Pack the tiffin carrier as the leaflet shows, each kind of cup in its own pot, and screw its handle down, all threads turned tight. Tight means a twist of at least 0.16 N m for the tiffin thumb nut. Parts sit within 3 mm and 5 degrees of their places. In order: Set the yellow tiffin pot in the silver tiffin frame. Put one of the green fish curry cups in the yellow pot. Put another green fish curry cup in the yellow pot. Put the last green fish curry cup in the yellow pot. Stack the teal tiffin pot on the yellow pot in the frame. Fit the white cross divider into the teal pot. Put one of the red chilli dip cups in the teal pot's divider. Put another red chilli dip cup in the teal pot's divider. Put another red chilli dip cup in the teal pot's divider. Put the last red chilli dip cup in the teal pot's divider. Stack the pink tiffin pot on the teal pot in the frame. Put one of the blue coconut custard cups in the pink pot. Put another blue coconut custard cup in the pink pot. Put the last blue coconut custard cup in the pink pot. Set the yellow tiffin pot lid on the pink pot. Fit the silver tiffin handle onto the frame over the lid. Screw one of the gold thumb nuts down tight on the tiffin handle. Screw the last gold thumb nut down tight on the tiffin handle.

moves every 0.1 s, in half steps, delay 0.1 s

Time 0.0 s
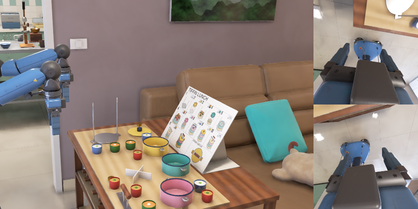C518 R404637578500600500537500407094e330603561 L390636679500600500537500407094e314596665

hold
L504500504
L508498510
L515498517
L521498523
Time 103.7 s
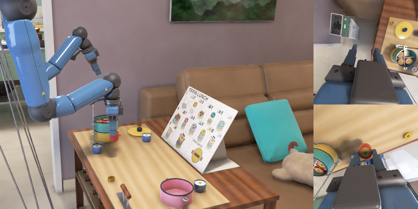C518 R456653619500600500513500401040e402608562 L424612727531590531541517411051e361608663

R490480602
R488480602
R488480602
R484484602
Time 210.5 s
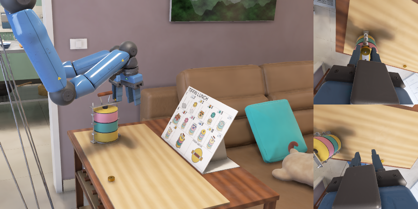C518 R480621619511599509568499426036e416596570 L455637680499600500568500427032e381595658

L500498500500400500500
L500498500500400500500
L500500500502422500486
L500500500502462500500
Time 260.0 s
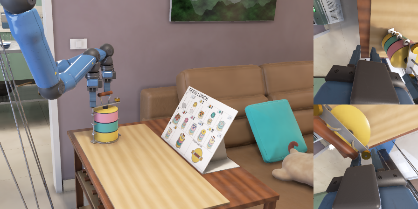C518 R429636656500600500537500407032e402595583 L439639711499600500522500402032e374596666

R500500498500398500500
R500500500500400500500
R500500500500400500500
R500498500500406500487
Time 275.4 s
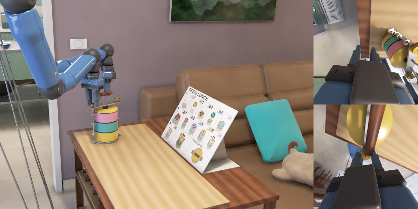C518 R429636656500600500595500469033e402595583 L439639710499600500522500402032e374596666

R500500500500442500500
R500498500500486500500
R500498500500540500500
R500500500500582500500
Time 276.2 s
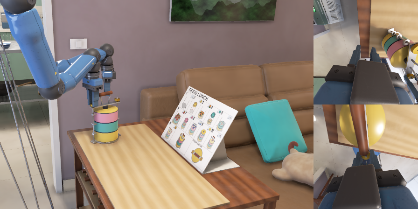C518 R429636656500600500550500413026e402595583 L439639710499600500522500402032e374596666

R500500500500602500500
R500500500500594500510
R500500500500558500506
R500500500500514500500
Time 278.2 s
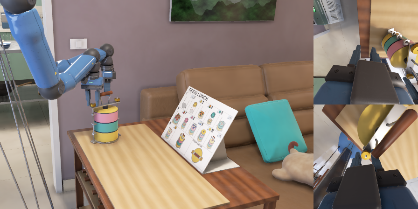C518 R429636656500600500598500480028e402595583 L439639710499600500522500402032e374596666

R500500500500596500500
R500500500500592500500
R500500498500560500500
R498500500500526500500
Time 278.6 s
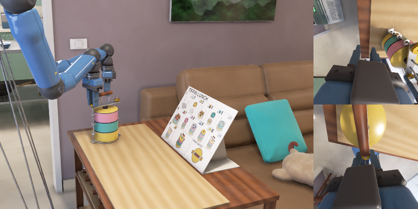C518 R429636656500600500569500428028e402595583 L439639710499600500522500402032e374596666

hold
hold
R500500500500514500490
R500500500500528500500
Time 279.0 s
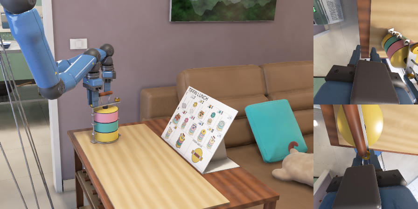C518 R429637656500600500564500423028e402595583 L439639710499600500522500402032e374596666

R500500500500532500500
R498500500500528500500
R498500500500518500500
hold
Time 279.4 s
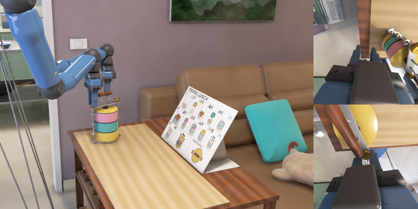C518 R429637656500600499548499412027e402595583 L439639710499600500522500402032e374596666

hold
R500498500500514500500
R500498500502528500500
R500500500502532500500
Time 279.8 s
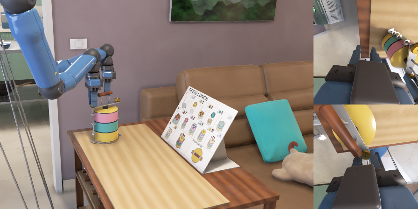C518 R429637656500600500535500406026e402595583 L439639711499600500522500402032e374596666

R498500500500532500500
R498500500500532500500
R500500500500528500500
R500500500500520500500
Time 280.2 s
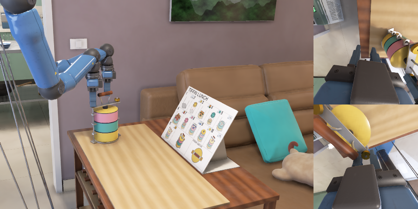C518 R429637656500600500516500401026e402595583 L439639710499600500522500402032e374596666

R500500500500510500500
hold
hold
R500500500500502500510
R500500500500502500507
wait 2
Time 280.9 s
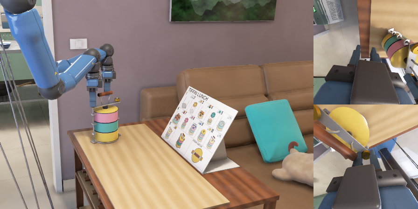C518 R429637656500600500513500401030e402595583 L439639710499600500522500402032e374596666

hold
hold
R500496500500496500500
R500494500500488500500
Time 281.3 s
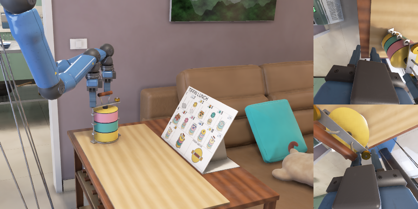C518 R429636656500600500513500401033e402595583 L439639710499600500522500402032e374596666

R500490500500476500500
R500486500500462500500
R500482498500450500500
R498482498500444500500
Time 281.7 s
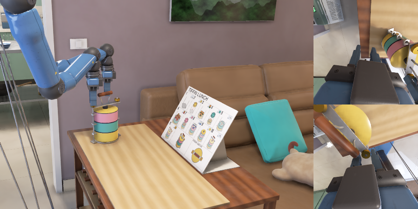C518 R429634656500600500534500406033e402595583 L439639710499600500522500402032e374596666

R498484486500450500500
R495486470504460498500
R493490446506472496500
R490496424508486496500
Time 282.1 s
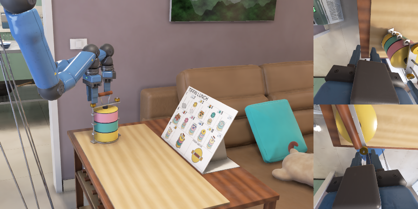C518 R428631650502600503566501425033e400597577 L439639711499600500522500402032e374596666

R488498410510496496500
R488500404512500496500
R488500406512500496500
R488500410510500496500
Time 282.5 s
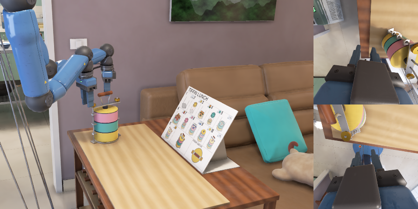C518 R426630632504599511568505426033e393602555 L439639710499600500522500402032e374596666

R490500428508500498500
R493500452504500498500
R497500474502500498500
R500500490
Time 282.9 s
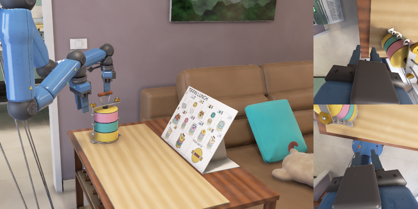C518 R424630618506598516568508427033e386602542 L439639710500600500522500402032e374596666

R500500498
hold
hold
hold
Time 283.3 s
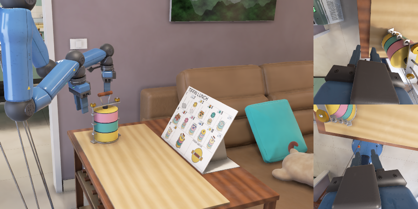C518 R424630618506598516568508427033e386602542 L439639711499600500522500402032e374596666

hold
hold
hold
hold
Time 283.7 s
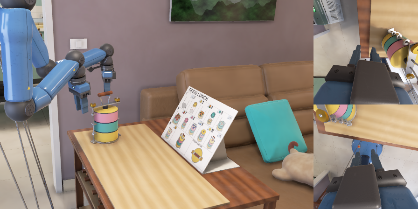C518 R424630617506598516568508427033e386602542 L439639710499600500522500402032e374596666

hold
R500500500
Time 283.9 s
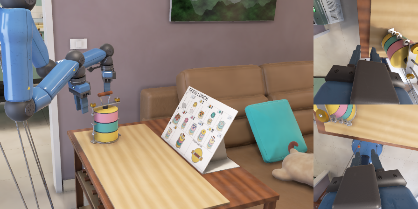C518 R424630617506598516568508427033e386602542 L439639710499600500522500402032e374596666

done
